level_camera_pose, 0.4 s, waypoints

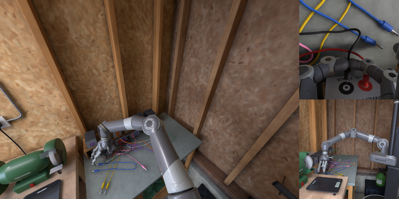R -362 809 490, -15 98 -14, -82 -20 -54, 0, tips 0 -13 158, 30 95 177, 0 8 161, -30 95 176. Base. Camera 846, 0 50 87, 100 0 0
R409702372485598486418480446000t500500500i500500500m500500500r500500500 B500500500

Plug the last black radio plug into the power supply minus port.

R409702373485598486418480447000t500512492i500500499m500480486
